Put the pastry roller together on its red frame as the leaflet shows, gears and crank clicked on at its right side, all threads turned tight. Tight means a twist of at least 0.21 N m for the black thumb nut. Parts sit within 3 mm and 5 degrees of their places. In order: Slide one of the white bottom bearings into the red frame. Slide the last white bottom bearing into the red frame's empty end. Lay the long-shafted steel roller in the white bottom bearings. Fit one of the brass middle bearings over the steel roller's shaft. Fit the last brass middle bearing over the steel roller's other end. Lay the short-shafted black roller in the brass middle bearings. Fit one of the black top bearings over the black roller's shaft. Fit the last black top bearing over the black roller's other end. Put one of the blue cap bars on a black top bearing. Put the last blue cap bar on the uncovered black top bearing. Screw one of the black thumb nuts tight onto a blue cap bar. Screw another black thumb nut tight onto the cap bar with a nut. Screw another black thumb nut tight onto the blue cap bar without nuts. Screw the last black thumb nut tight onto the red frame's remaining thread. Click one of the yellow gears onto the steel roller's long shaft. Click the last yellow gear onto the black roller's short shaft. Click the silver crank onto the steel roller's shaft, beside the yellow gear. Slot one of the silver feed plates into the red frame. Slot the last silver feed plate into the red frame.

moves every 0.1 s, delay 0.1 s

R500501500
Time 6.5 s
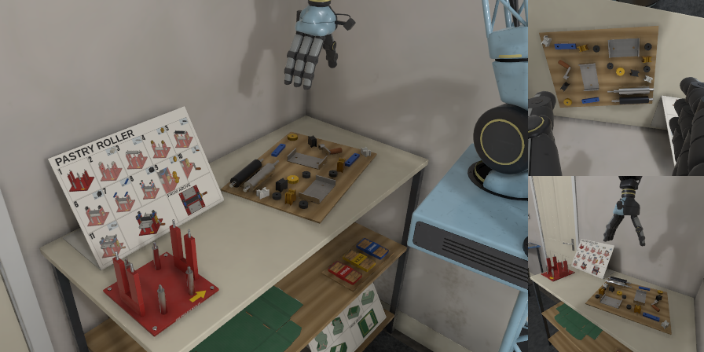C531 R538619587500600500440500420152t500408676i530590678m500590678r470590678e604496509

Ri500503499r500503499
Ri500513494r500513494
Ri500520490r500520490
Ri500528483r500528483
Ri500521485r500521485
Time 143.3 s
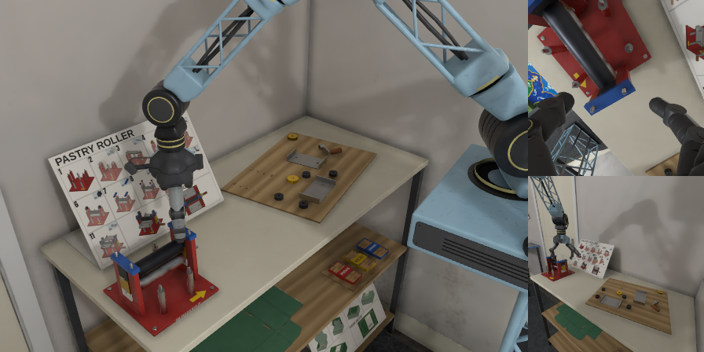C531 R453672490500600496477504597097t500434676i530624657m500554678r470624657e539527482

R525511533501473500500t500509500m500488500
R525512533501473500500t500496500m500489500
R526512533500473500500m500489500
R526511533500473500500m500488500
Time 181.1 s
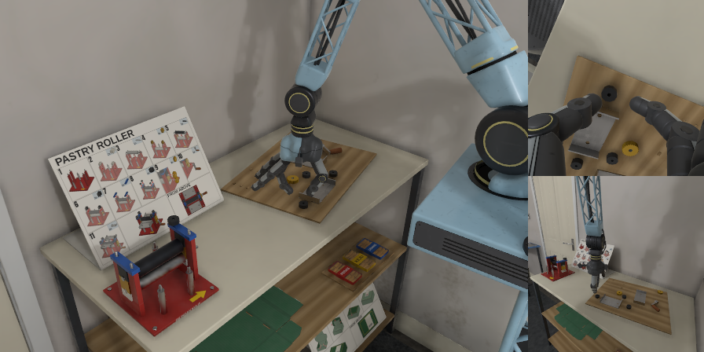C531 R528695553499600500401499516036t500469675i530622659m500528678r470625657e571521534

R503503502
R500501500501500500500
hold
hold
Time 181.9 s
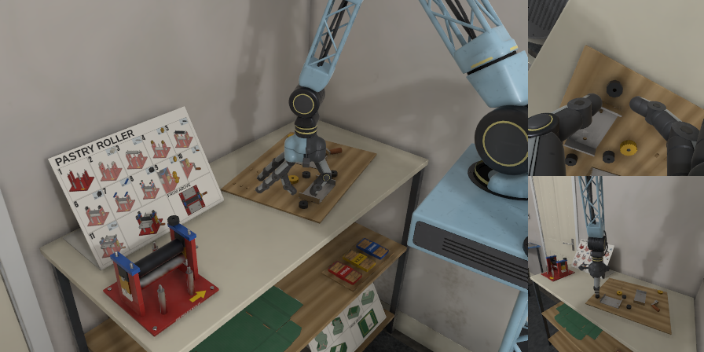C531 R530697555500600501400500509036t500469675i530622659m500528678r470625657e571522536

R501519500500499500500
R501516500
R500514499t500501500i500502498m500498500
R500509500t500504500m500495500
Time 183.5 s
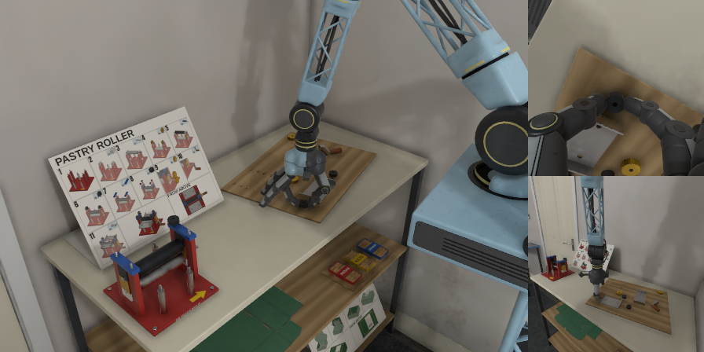C531 R530705554500600500400500509020t500476675i530614666m500519677r470615665e565528538

R501482500t500521492m500469485r500492505
R500490500r500492505
Ri500495503r500492505
Ri500493504r500492504
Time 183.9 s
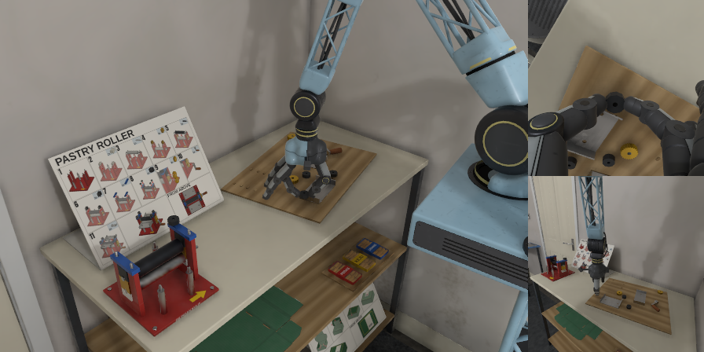C531 R530698554500600501400500509020t500476675i530606671m500519677r470605671e570522536

hold
R499501499500499500500
R496499495500494500500i500498501r500497501
R490496489500487500500
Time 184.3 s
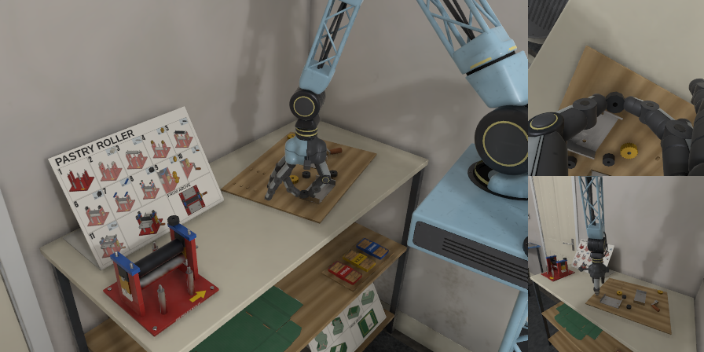C531 R530697554500600500400500508020t500476675i530599675m500519677r470597675e570522536

R483492481499477500500
R477489475499468500500
R471487470500461500500
R467485467500456500500
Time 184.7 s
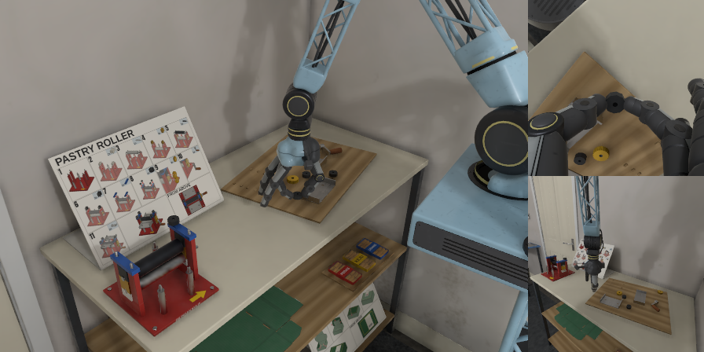C531 R523694547500600500403500477020t500476675i530599675m500519677r470595676e571521535

R466484465499454500500e504500504
R467484465499454500500e503503507
R467485465499455500500
R466485464499455500500
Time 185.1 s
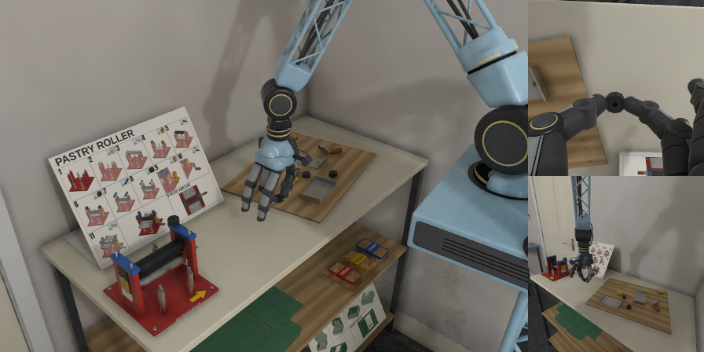C531 R509687533501600500437500422020t500476675i530599675m500519677r470595676e570521535

R466485464499455500500
R466484465499454500500
R466484464499454500500
R466485464499455499500
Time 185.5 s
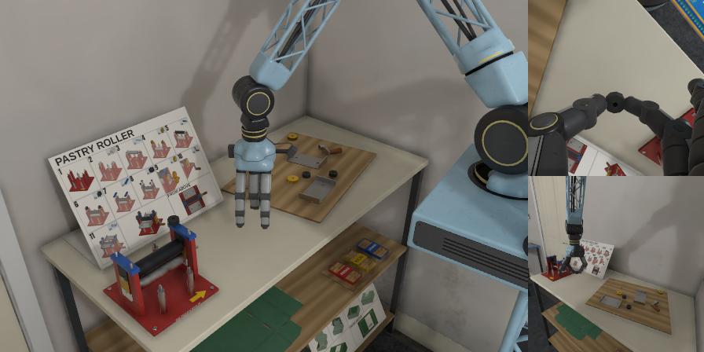C531 R495680518502600500499500400020t500476675i530599675m500519677r470595676e567525537

R466485464500455500500
R466485465500454500500
R467485464500454500500
R467485464500455500500e479521502
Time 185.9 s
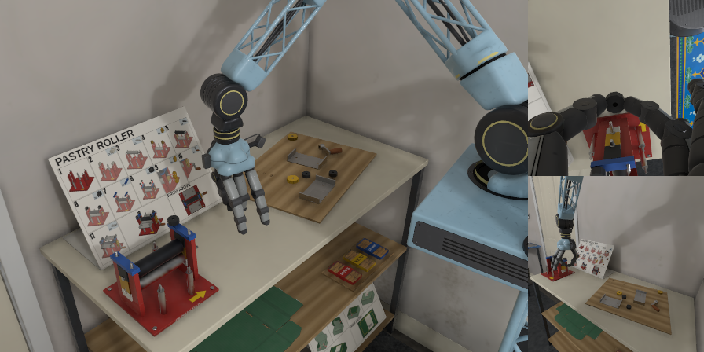C531 R480673503503600501562499421020t500476675i530599675m500519677r470595676e560531539

R467485464500455500500
R467485465500455500500
R471488469500460500500
R476494474500468500500
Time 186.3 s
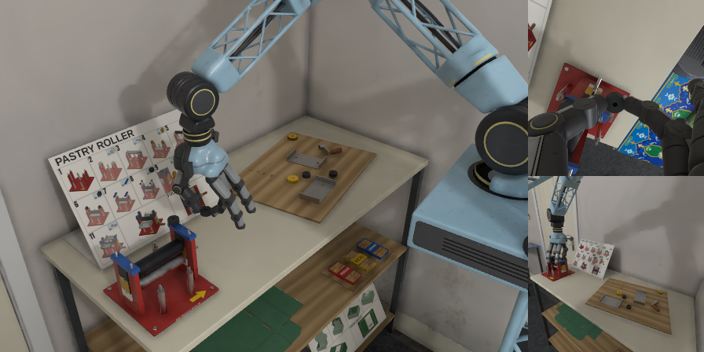C531 R466666488503600503597498476020t500476675i530599675m500519677r470595676e550541538

R485504484500480500500
R493513493500491501500
R499512498500497501500
hold
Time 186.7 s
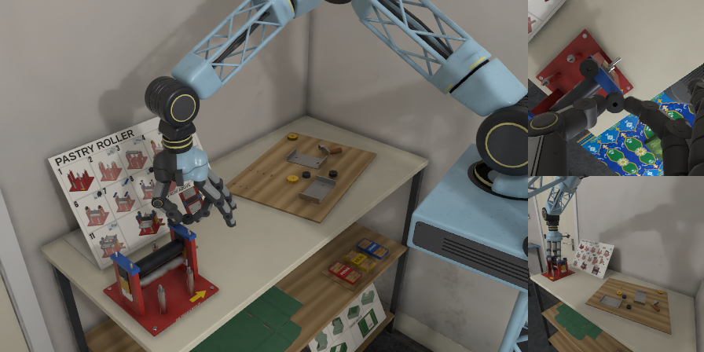C531 R459667481502600504600498509019t500476675i530599675m500519677r470595676e543547536

hold
hold
hold
R500504500
R500508500
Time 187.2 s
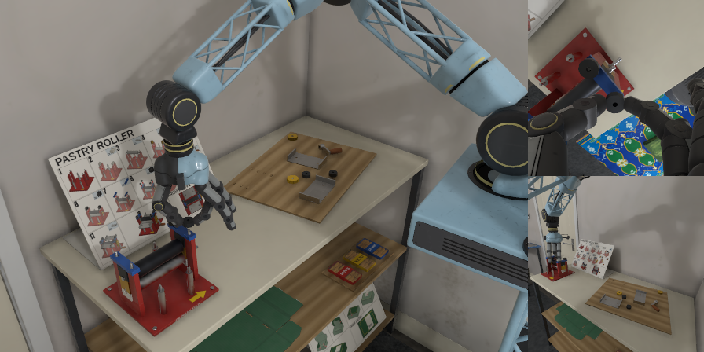C531 R459668481501600504600498510019t500476675i530599675m500519677r470595676e543547536

R500510499
R500508499
R500507500
R500509500
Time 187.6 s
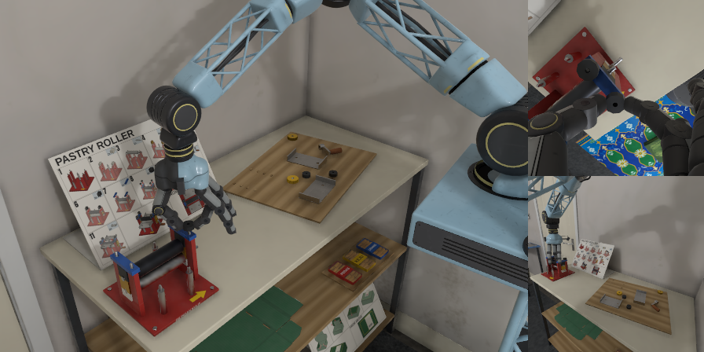C531 R459670481501600504600498510019t500477675i530599675m500519677r470595676e542548536

hold
hold
Ri500499500m500470486
hold
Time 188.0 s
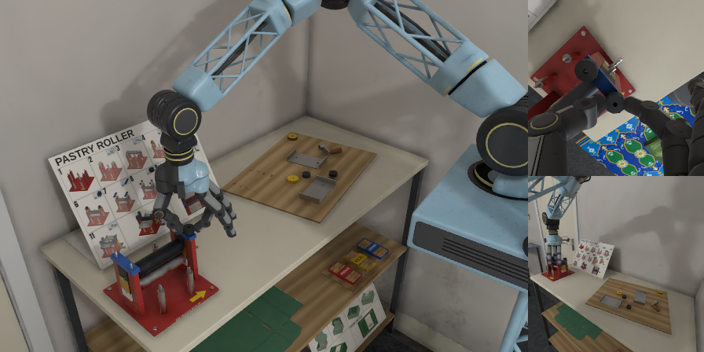C531 R459673480502600504600498510019t500477675i530599675m500519677r470595676e541549536

R500501501500502500500t500520492i500499500m500471487
R500500501500508500500t500519492i500497501m500473488
R500500501500517500500t500518493m500474489e501497498
R500501501500529500500m500475490
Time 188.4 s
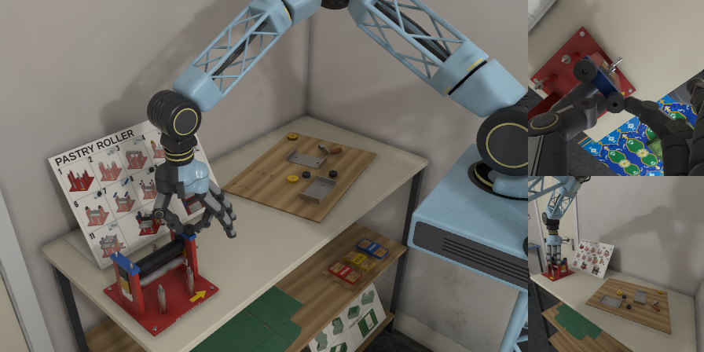C531 R459673480502600503600498505020t500476675i530596676m500519677r470595676e541549536

R500501501500539500500t500517493
R500500501500546500500m500476490
R501501501500548500500t500516494
R501501501500549500500m500476491
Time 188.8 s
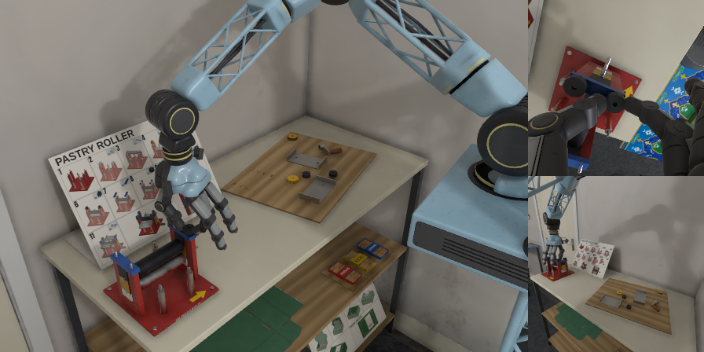C531 R459673480503600502589498455020t500476675i530595676m500519677r470595676e541546531

R501501501500550500500
R501501501500551500500e503485485
R501501501500551500500
R501501501500551500500
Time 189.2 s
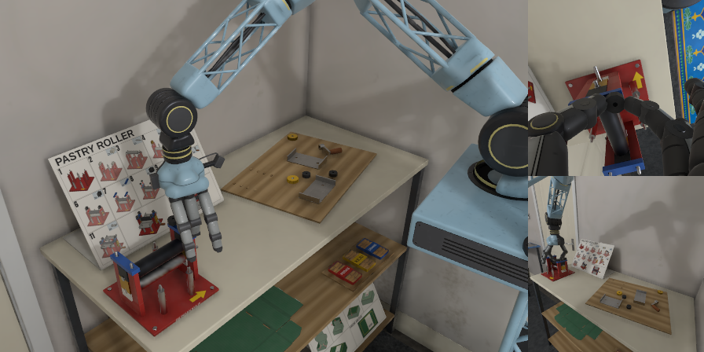C531 R459673480504600499538498407020t500476675i530595676m500519677r470595676e542540525

R501501501500551500500
R502501500500550499500
R502501500500550499500
R502501500500551500500
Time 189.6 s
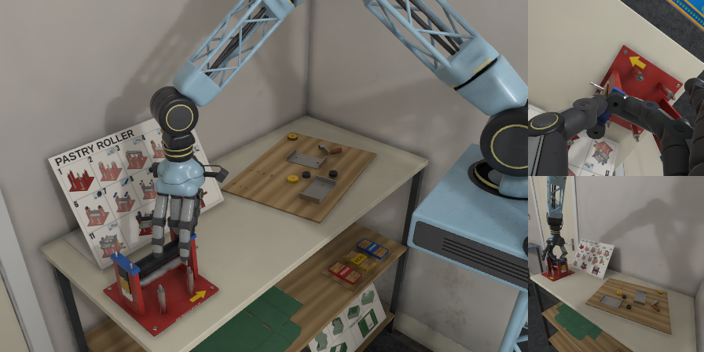C531 R458672480502600496466497406020t500476675i530595676m500520677r470595676e542534516

R502501500501551500500
R502501500501551499500e503488476
R501502500500551499500
R501501500500551500500
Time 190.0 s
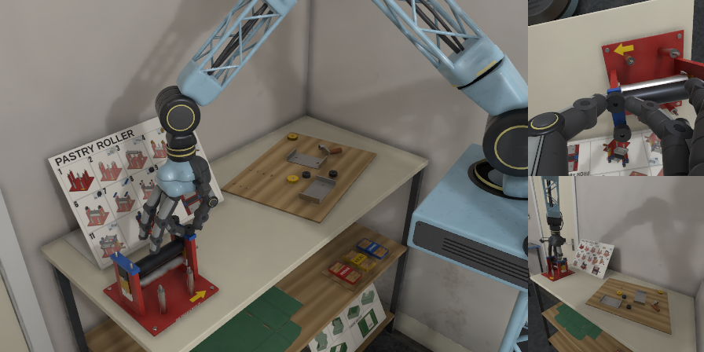C531 R458672481500600496412498453020t500477675i530595676m500520678r470595676e543528507

R502501500500550500500
R501502500500550499500
R501502500500550499500
R501502500501551499500
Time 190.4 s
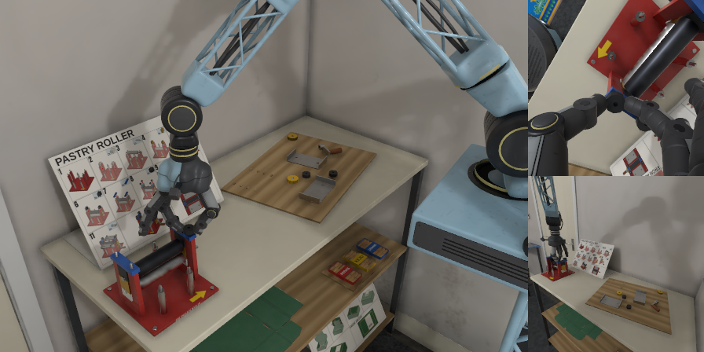C531 R458672481497600497403498524020t500477675i530595676m500520678r470595676e544525496

R501502499501551500500
R501502500500550500500
R501502500500550500500
R501502500500550499500
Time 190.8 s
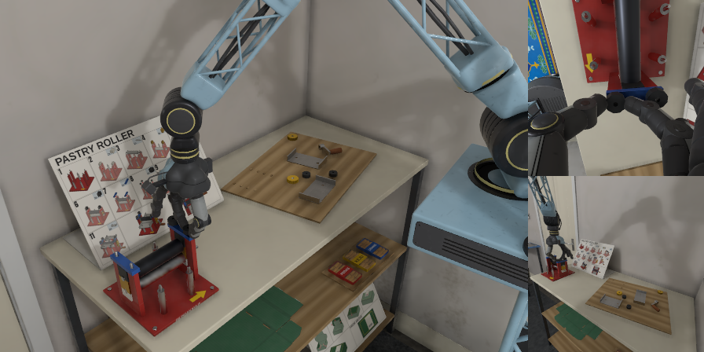C531 R459672481496600500444498583020t500477675i530595676m500520678r470595676e543522483

R501502500500550499500
R501502500500550500500e499501474
R501502500501550500500
R501502500501550499500
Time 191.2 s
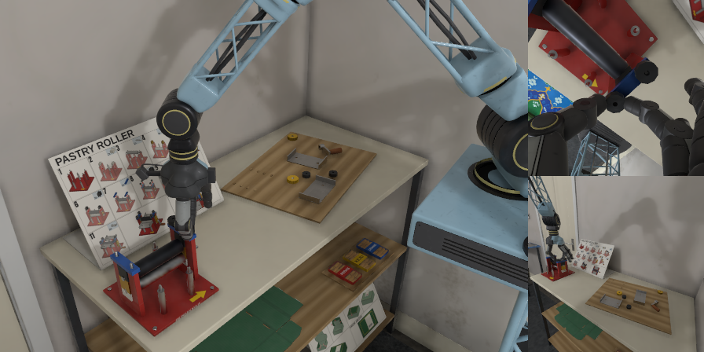C531 R459672481497600502514498599020t500476675i530595676m500519678r470595676e543523471

R501502501500550499500
R501502501500550500500
R501502501501550500500
R501502501501551500500m500478491
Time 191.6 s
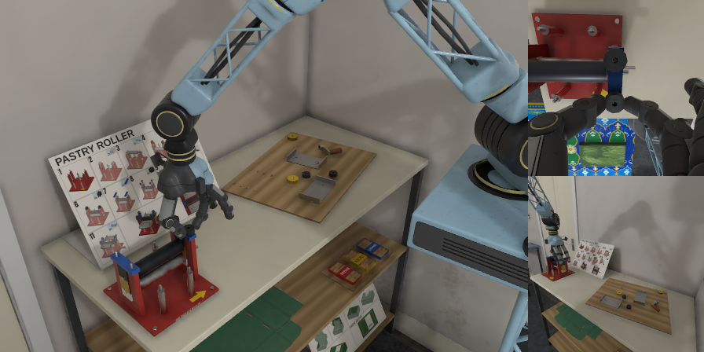C531 R459672481500600503577498564020t500476675i530595676m500519677r470595676e542525460

R501502501500548500500
R501502501500542500500t500514495m500481493
R501503502500531500500t500506498m500492497
R501502502501521499500t500499500m500499500e499506483
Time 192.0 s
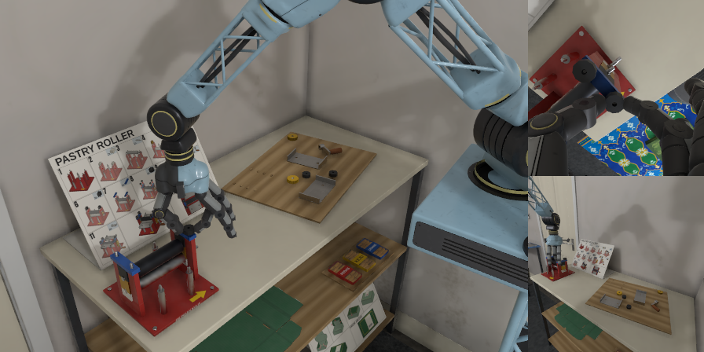C531 R459672480502600503600498501020t500476675i530595676m500519678r470595676e540528450

R501502502500511499500m500501500
R501503501500504500500
Rt500499500m500501500
Rt500498500m500502500
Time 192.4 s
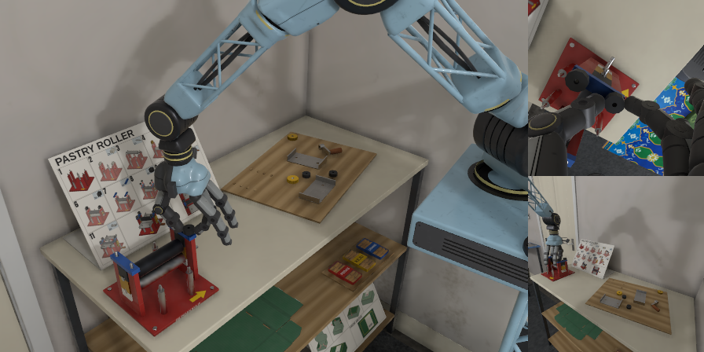C531 R459672480503600503598498480024t500474675i530595676m500521678r470595676e540530446

Rt500496500m500503500
R500501500500497500500e501500496
R500500500499490500500t500496500e502500494
R500498500499481501500t500498500i500502499r500502499
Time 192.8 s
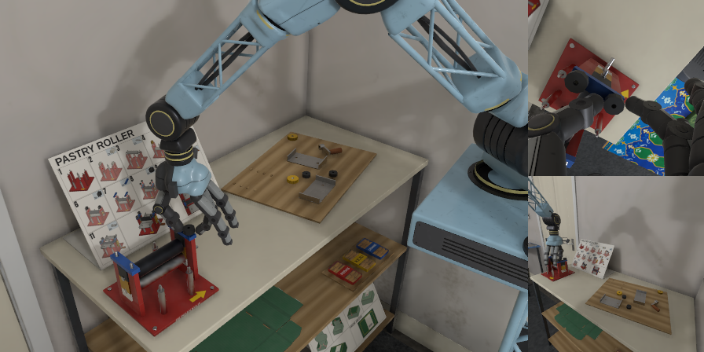C531 R459672481502600503598498482029t500471675i530595676m500523678r470595676e540530446

R499497500498469502500t500500501i500514493m500503500r500513493e506491511
R499496500498459502500t500501500i500520489r500517491
R499497500498453501500t500502500i500519488r500516490
R500499500499451500500i500514490r500515490
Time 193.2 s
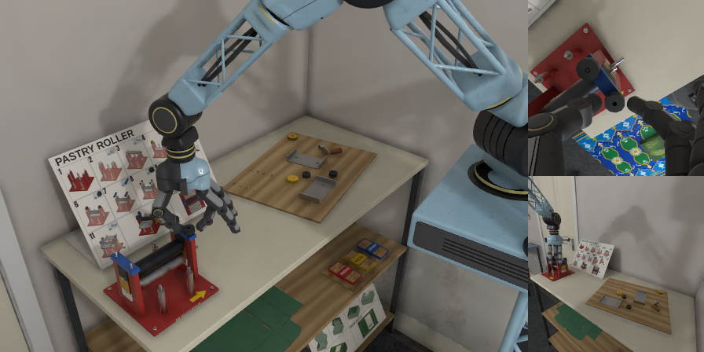C531 R459671481500600501597500523033t500470676i530607670m500525678r470605671e541528449

R500500501499450500500t500501500i500511491m500501500r500513490
R500500500499450500500r500510492
R500500500499450500500i500505496
R500501500500449500500
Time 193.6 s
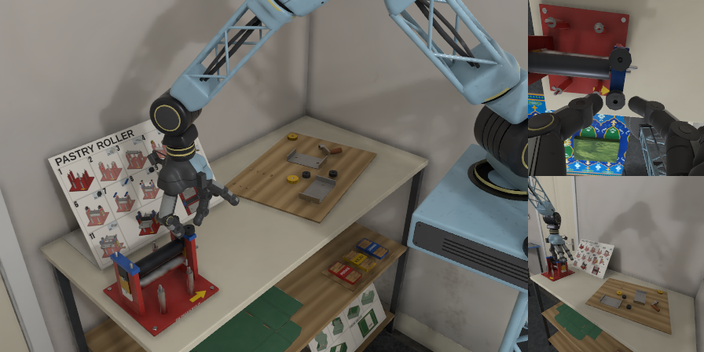C531 R459671481500600500557500582033t500471676i530622659m500527678r470622659e542524460

R500501500500448500500
R500501499499448500500
R500500500499448500500
R501501501499449500500
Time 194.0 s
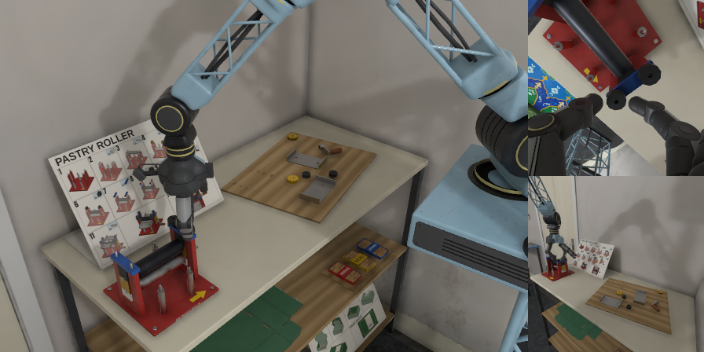C531 R458671480500600500485500599033t500471676i530625657m500527678r470624657e542523470

R501501500499449500500
R500501500500448500500
R500501500500448500500
R501501500499448500500
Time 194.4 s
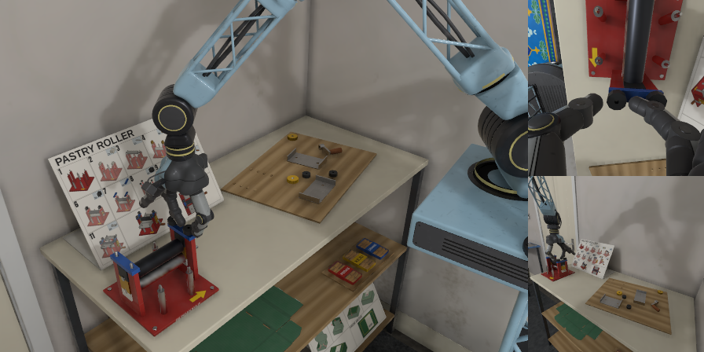C531 R459671480500600500421500561033t500471676i530625657m500527678r470624657e543523480

R501501501499448500500
R500501501499448500500
R500501500500448500500
R500501500500448500500
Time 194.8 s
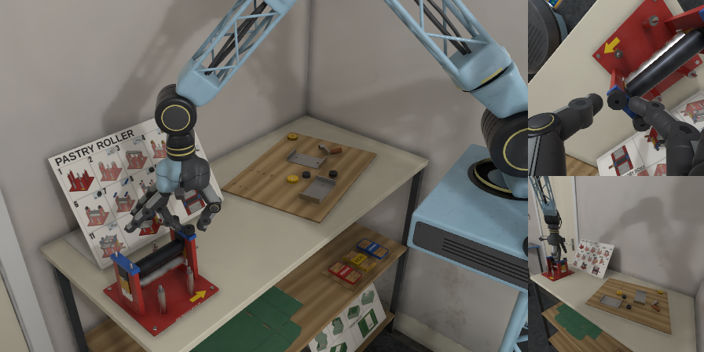C531 R459671481500600500401500489033t500471676i530625657m500527678r470624657e543524490

R500501500500449500500
R500501500499450500500
R500501500499450500500
R500501500499450500500
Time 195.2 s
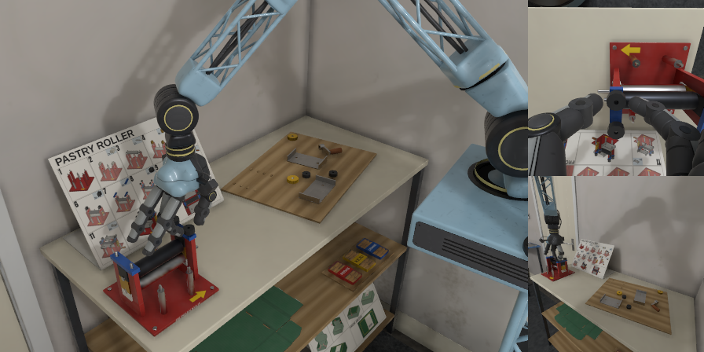C531 R459671480500600500435500424033t500471676i530625657m500527678r470624657e543526500

R501501500500451500500e502508527
R500501500500451500500
R500501501500450500500
R500501501500451500500
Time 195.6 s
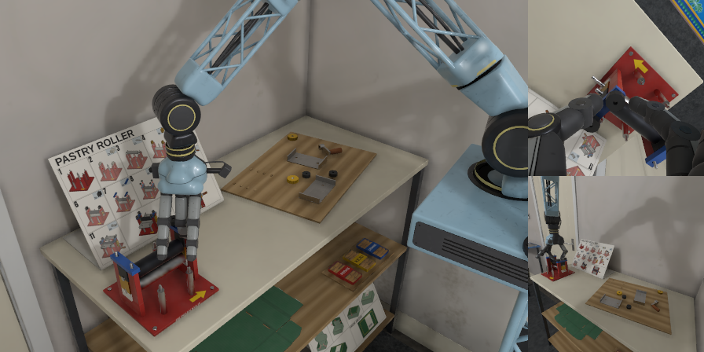C531 R459671480500600500503500400033t500471676i530625657m500527678r470624657e543530511

R500501500499452500500
R500501500499452500500
R500502500500452500500
R500503500500452500500
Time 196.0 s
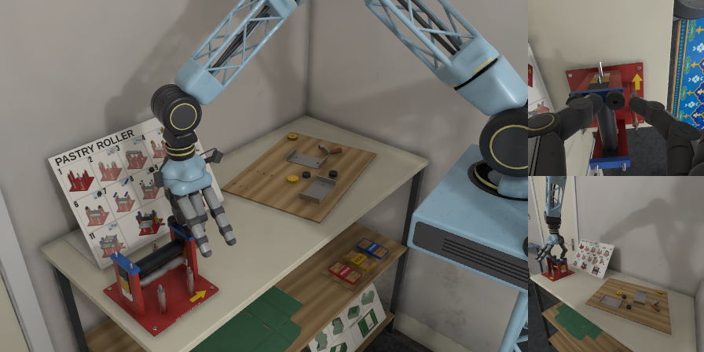C531 R459671481500600500568500427033t500471676i530625657m500527678r470624657e544535521

R500504499500453500500
R500504500500457500500e500518525
R500504500500465500500t500503500m500497500e500517523
R500503501499476500500t500504500m500495500e501511515
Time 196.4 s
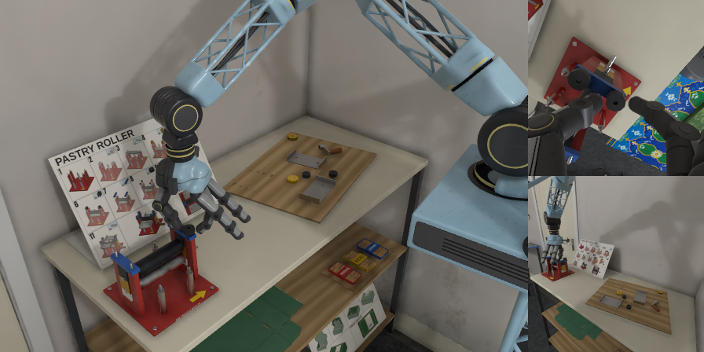C531 R459672480500600501599500486033t500471676i530625657m500527678r470624657e543542530

R500502500500487500500t500504500
Rt500504500m500495500
R500501499500499500500t500504500m500495500
Rt500502499m500495498
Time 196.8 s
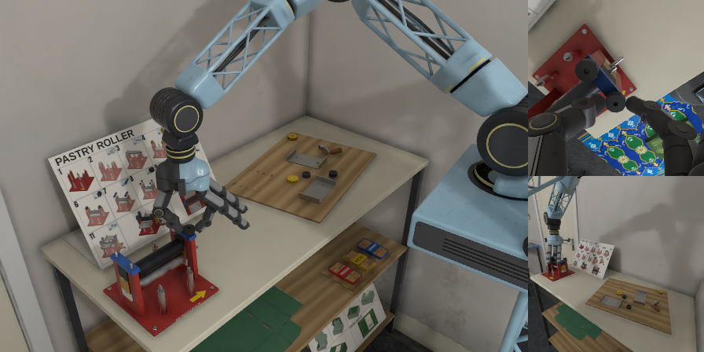C531 R459672481500600501600500510025t500474676i530625657m500523678r470624657e543545533

Rt500509497i500497503m500485494r500495504
R500501500500505500500t500515494i500493506m500475489r500493506
R500501500500512500500t500517493i500491508m500474488r500492506
R500501500500523501500t500517494i500492506m500474489r500492506
